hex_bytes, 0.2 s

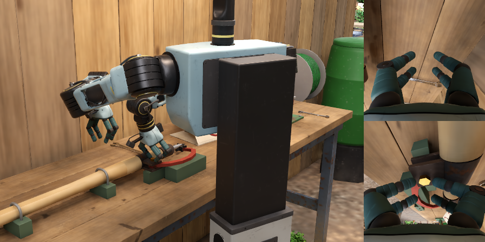R -80 606 1498, 27 94 20, -59 0 80, 25, tips 19 -21 109, 19 20 109, -19 20 109, -19 -20 109. L -297 573 1635, 2 100 1, -91 2 41, 34, tips 19 25 131, 19 -25 131, -19 -25 131, -19 25 131. Base. Camera 681, 0 30 96, 100 0 0

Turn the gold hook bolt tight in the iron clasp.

81386E80365980335CC68800800800800800800800800800800800800800800800800800800B18800800800800800800800800800800800800800800800
